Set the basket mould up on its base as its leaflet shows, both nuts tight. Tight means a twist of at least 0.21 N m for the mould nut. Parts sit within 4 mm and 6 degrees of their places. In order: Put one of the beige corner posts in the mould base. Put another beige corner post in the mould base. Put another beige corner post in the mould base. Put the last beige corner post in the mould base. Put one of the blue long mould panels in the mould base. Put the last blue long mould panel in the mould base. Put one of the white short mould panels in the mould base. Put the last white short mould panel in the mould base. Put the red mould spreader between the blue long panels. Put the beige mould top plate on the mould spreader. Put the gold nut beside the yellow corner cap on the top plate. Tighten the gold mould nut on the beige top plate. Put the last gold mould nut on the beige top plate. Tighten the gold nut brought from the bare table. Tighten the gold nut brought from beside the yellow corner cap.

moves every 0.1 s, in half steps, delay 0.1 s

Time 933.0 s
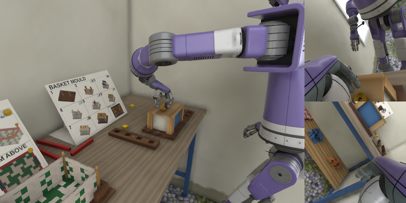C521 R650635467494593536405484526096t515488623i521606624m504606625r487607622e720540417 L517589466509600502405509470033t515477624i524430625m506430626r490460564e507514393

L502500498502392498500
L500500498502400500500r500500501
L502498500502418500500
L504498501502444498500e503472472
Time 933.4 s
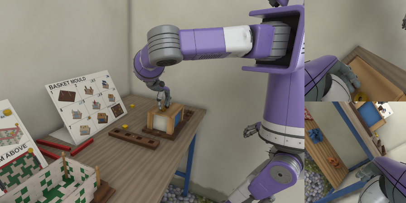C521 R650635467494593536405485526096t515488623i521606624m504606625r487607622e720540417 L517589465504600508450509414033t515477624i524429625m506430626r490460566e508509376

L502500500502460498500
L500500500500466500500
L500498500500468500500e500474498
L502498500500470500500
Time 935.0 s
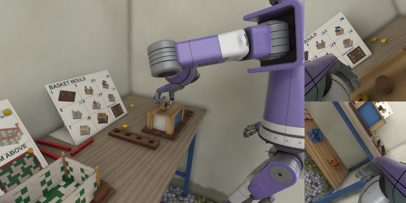C521 R650635467494593536405485526096t515488623i521606624m504606625r487607622e720540417 L517589466491599505592510462033t515477624i524429625m506429626r490460566e509522391

L502520502498436502500e518534568
L500516500498464502500
L500506500498486500500
hold
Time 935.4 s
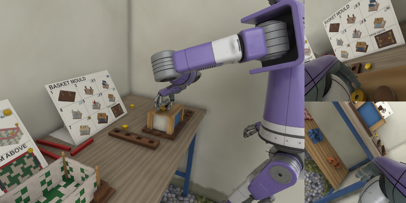C521 R650635467494593536405485526096t515488623i521606624m504606625r487607622e720540417 L518592466489599499599511510033t515477624i524429625m506430626r490460566e512529405

hold
Lt500498500i500501500m500502499
Lt500495500i500504500m500506499
Lm500505500
Lt500496500i500504500m500504500
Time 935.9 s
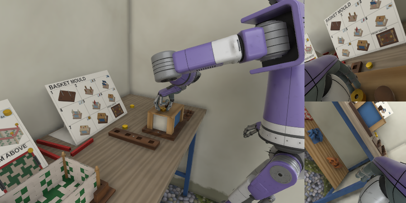C521 R650635467494593536405485526096t515488623i521606624m504606625r487607622e720540417 L518593466490599499599510511028t515475624i524431625m506433625r490460566e512529406

Lt500501500i500504500m500504500
Li500504500m500501500
Li500504500
Lt501492499i499501500m500502499
Lt501485497i499504499m500506498r500500497
Lt501486497
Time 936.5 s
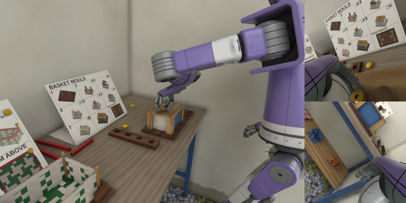C521 R650635467494593536405485526096t515488623i521606624m504606625r487607622e720540417 L518593466490599499599510511023t515473624i524435626m506436625r490460565e512529405

Lt501486497i499506498m500507498r500500497
Lr500500497e505514495
Lt501487496e511532486
Lr500500497e513544482
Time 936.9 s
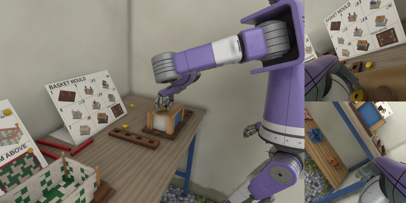C521 R650635467494593536405485526096t515488623i521606624m504606625r487607622e720540417 L518593466490599498599510511022t515473625i524435625m506436625r490459562e512530405

Le517548483
Lr500499497e519548483
L500500500502504500500t501486496i499506498m499507497e517538483
L500500500500514500500t501487497m499506497r500499498e506516481
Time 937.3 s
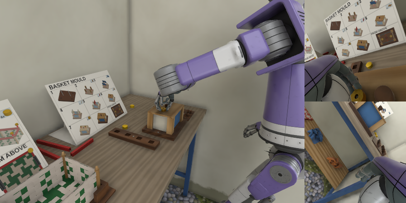C521 R650635467494593536405485526096t515488623i521606624m504606625r487607622e720540417 L518593466490600499599510510022t515473624i524435625m506436625r490459558e516541400

L500498500500528502500r500499498
L500498500500546502500t500487497
L500498500502564500500r500499499
L500498498500578498500
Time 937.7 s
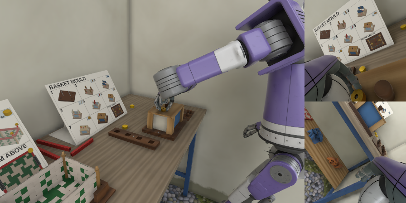C521 R650635467494593536405484526096t515488623i521606624m504606625r487607622e720540417 L518593466490599502597511480022t515473624i524435625m505437625r490458556e514538392

L500498498500584498500
L498498498500584500500t500484495i499507498m501507497e487444418
L498498500502586500500t500483495i499508498m501508497
L498496500500584498500t500481494
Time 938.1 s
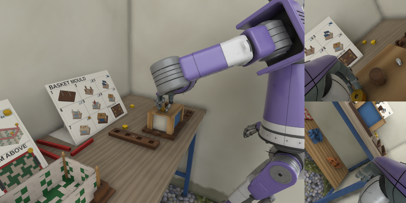C521 R650635467494593536405485526096t515488623i521606624m504606625r487607622e720540417 L518593466492599506575510434021t515472624i524435625m506436625r490457556e512531379

L500496500500586498500m500509497
L500498498500588498500i498509497
L500498498500582498500t501482495m499510496e494452487
L500498500502566498500
